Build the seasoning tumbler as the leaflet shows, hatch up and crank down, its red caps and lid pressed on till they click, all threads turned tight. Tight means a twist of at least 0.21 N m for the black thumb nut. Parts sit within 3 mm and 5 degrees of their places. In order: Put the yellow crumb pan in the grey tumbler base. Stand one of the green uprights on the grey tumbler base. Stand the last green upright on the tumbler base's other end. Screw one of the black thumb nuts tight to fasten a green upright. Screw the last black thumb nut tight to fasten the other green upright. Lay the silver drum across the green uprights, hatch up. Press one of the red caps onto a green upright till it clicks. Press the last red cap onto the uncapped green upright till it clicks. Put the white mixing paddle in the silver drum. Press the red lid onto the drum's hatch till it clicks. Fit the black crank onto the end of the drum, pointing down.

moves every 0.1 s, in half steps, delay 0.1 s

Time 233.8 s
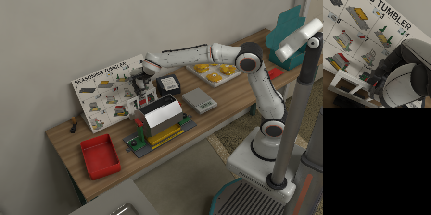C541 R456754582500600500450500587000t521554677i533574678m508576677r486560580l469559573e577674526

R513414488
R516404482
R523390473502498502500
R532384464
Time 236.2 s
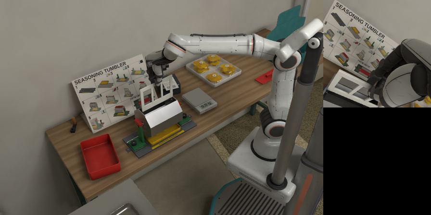C541 R479715550495600504450494586000t521555677i533574678m508576677r486560579l469559572e607667516

R502508502
R502508502
R502508502
R502508502
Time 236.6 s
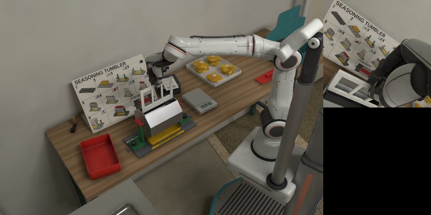C541 R479718550495600504450494586000t521555677i533574678m508576677r486560579l469559572e607667516

R502508502
R502508502
R502508500
R502508500
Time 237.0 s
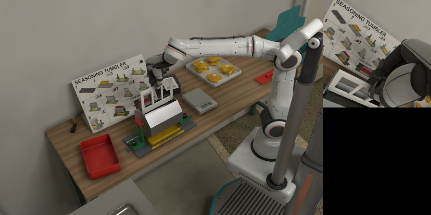C541 R479720550495600504450494586000t521555677i533574678m508576677r486560579l469559572e607667516

R502508502
R502508502
R502506502
hold
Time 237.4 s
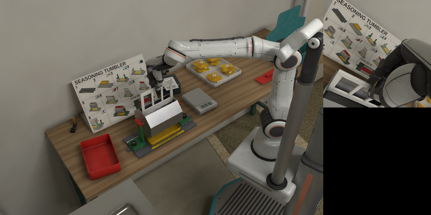C541 R479722550495600504450494586000t521555677i533574678m508576677r486560579l469559572e607667516

hold
hold
R502516502
R502536502
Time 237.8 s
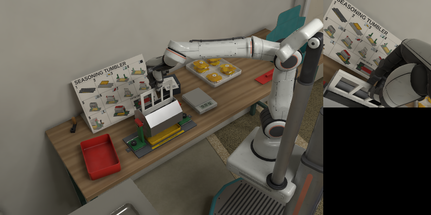C541 R479723550495600504450493586000t521555677i533574678m508576677r486560579l469559572e607667516

R502548502i497485494r499501500
R502550504
R502552504
R501552504
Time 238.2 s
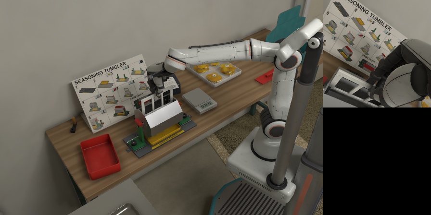C541 R479734551495600504450494586000t521554677i535573678m508576677r485561580l469559573e607667516

R500548502
R502542502
R502536502
R500528502
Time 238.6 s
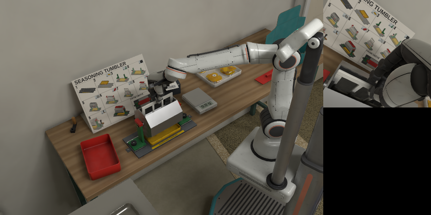C541 R479744551495600504450494586000t521554677i535573678m508576677r485561580l469559573e606667516

R502522502
R502516502
hold
hold
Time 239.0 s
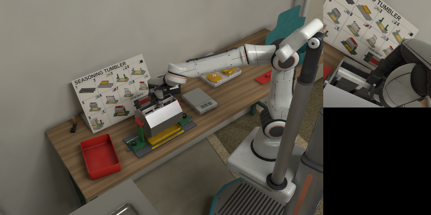C541 R479749551495600504450494586000t521554677i535573678m508576677r485561580l469559573e605667516

hold
Ri495484493
Rt503520493i496488495m500493496
Rt501507498i498496499m500498499
Rt500499500i500501500m500501500
Ri500501500
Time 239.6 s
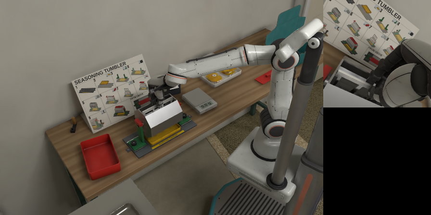C541 R479749551495600504450494586001t521554677i535574679m509577678r485561580l469559573e605667516

Rt500498500i500502500m500502500
Rt500498500i500502500m500502500
Rt500495500i500507500m500506500r500499502l500499502
Ri499509499r500498506l501498505
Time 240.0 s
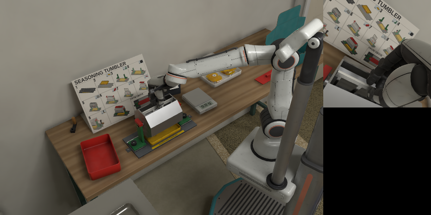C541 R479749551495600504449494586006t521551677i535576679m509579678r485561580l469559573e605667516

Rt500498499r500498505l500498504
Ri499503500r500498509l501498507
Rm500502501l501499506
R502484500r500499507l501499506
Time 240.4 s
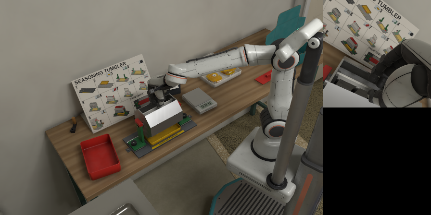C541 R479749551495600504449494586014t521549676i534585678m509583677r486558586l469556578e605667516

R504468501t500496501i500503500m501505501r500500503
R507454505t500493501i500507500m500508500r500500502
R512450515m500506500l501500501
R520450532t500496500
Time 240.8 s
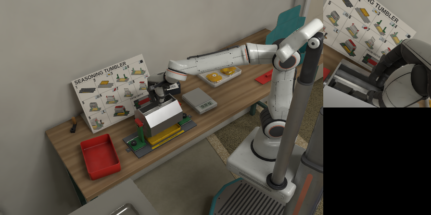C541 R479742552495600504450493586024t521544677i534589678m509590678r486557593l469555584e607667516

R528456549
R541468569500500502500
R553478586502500504500
R563490597505500507500
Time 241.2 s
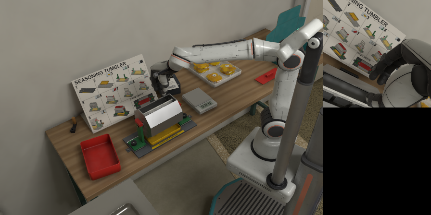C541 R486734564494600504449493586029t521541677i534591678m509591678r486557593l470555585e614667515

R569496602507502507500
R574500604507502509500
R578504605509500509500
R582506603513500508500
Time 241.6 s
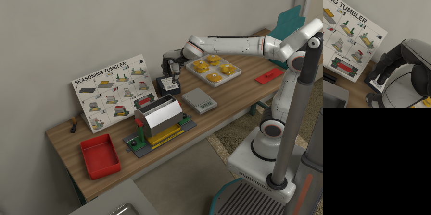C541 R499733584489599507450488586029t521541677i534591678m509591678r486557593l470555585e622667511

R583506600515502508500
R583506596515502506500
R586508594515502506500
R588508590515502504500
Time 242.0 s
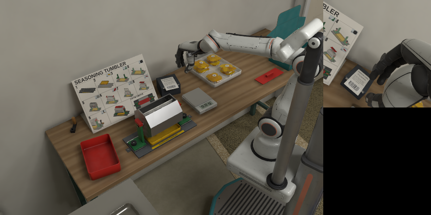C541 R518734609482597516451477584029t521541677i534591678m509591678r486557593l470555585e625669501

R589508583512502500500
R582506572512502498500
R577508565510502499500
R576510559508502497500
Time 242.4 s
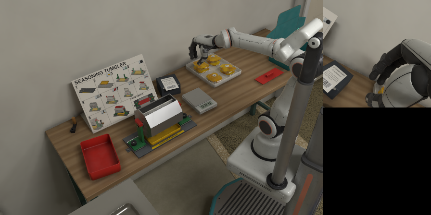C541 R534736624481595523451470582029t521541677i534591678m509591678r486557593l470555585e622669498

R577510555507502495500
R581514552505502493500
R587518553503502492500
R600522556501502490500
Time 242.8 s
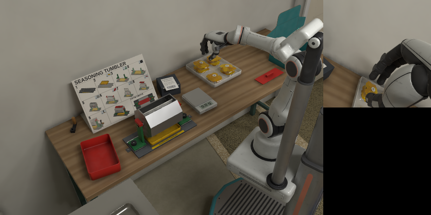C541 R551738637483595527451468581029t521541677i534591678m509591678r486557593l470555585e617668499

R608526555497502490500
R613532550495502489500
R612536544492502487500
R614540540488500487500
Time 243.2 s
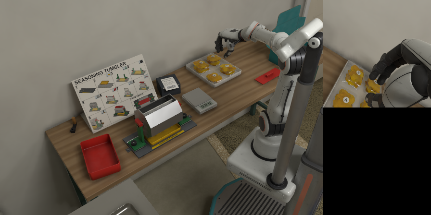C541 R578745650490596524450474582029t521541677i534591678m509591678r486557593l470555585e611667510

R613542536487500490500
R615546532487502490500
R612550526485502492500
R614554522485500494500
